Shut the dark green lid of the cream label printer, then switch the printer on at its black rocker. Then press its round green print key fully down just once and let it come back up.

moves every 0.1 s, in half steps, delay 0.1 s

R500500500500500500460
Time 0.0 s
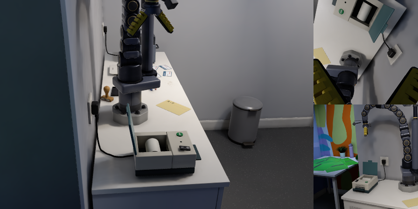C526 R496555472500600500412500453088e483501517

R493516497500504502460
R480540492499508504460
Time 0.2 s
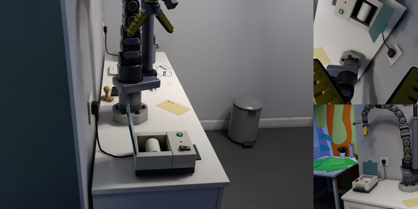C526 R496555472500600500412500453084e482501517

R469562486499514504460
R462580483497518505460
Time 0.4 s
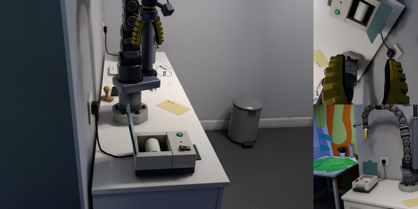C526 R493561471498600500410498456044e482502517

R458588482497518507462
R458592482498518509500
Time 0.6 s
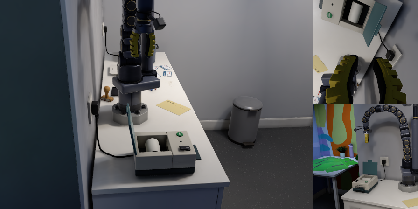C526 R489570469496600499407496463011e481504515

R458592484497518507500
R460590486497518507500
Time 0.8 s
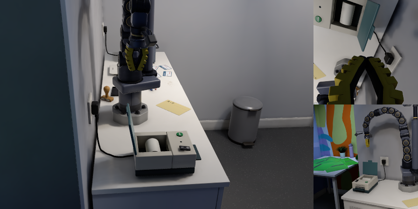C526 R484580467493600499405493469000e481508511

R463586491497518507500
R467582490497518507500
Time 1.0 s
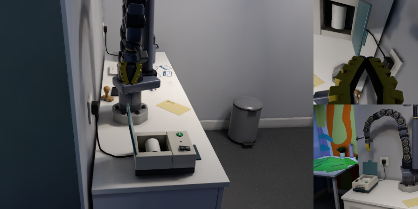C526 R480590466491600499403491476000e480512507

R472572494497514507500
R480554494497510505500
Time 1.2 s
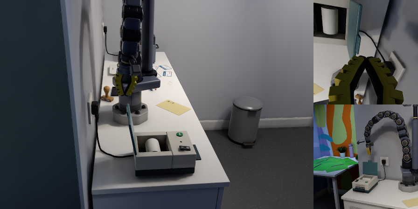C526 R476599465488599499402488483000e480517503

R489532498498508502500
hold
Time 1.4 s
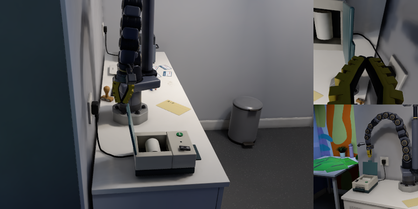C526 R475604464487599498402486486000e481520500

R498502500
hold
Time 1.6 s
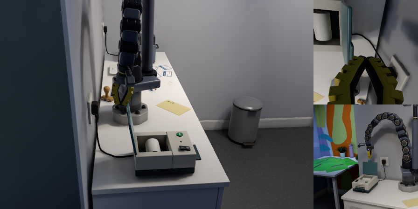C526 R474605464486599498402486487000e481521499

hold
R494514499
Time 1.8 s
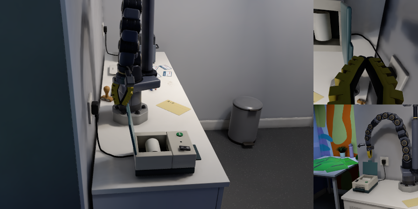C526 R474605464486599498402486487000e481521499

R481534498
R484546499
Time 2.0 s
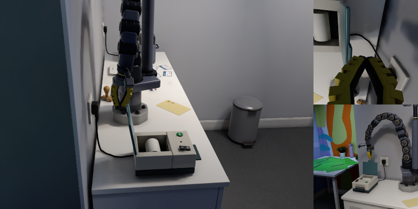C526 R473607464486599498402486487000e481521498

R498546502
R521532504
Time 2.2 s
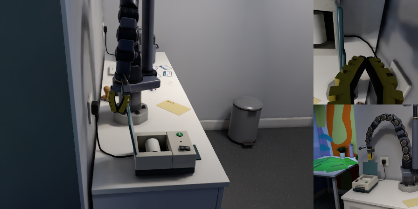C526 R472613464486599499402486487000e480524495

R540516504
R563504507500500498500
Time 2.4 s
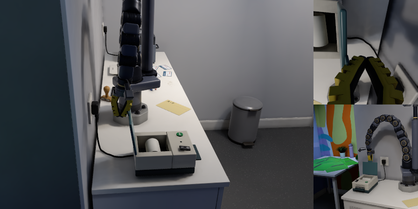C526 R475615464486599498402486487000e481527494

R584502511501500494500
R595512513502500491500
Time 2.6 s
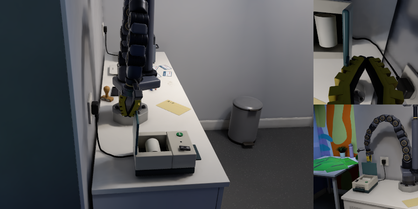C526 R482615465487599498402487487000e486527495

R595524513502500491500
R588540512500500492500
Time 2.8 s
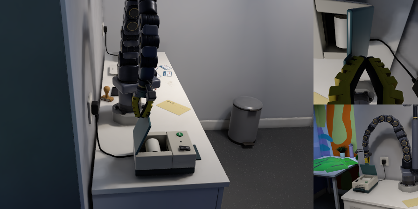C526 R493617467491600499401491487000e492528495

R580554512500500490500
R570568510502500489500
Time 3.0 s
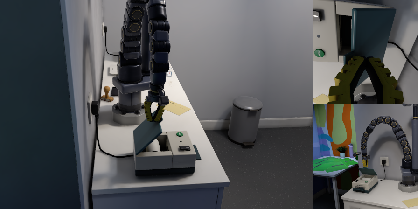C526 R502622468494600499401494487000e498530494

R557580509502500489500
R540574506500500492500
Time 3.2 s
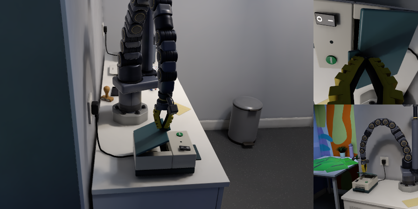C526 R509630469497600500401497487000e503536492

R521556504
R508540500
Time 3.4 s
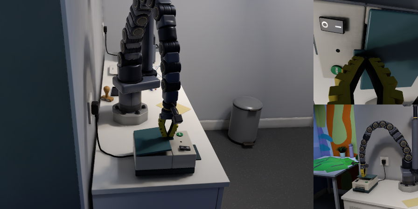C526 R513638469500600500401500487000e506542488

R502530502
R502530502
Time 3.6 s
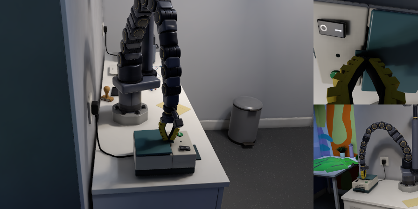C526 R514640469500600500401500487000e507545487

hold
hold
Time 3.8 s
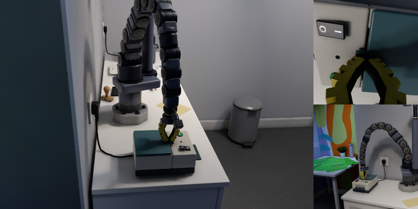C526 R514641469501600500401501487001e507546486

hold
hold
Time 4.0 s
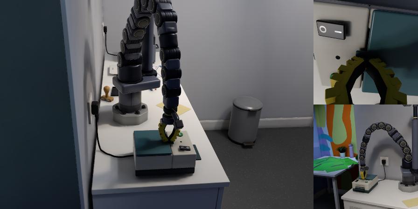C526 R514641470501600500401501487001e507546486

hold
hold
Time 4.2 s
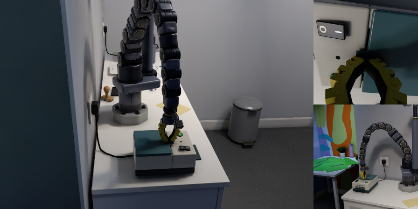C526 R514642470501600500401501487002e507546486

R498514500
R500494500
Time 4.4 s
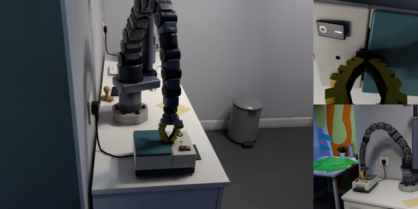C526 R514642470501600500401501487002e507546486

R503476495
R517470482
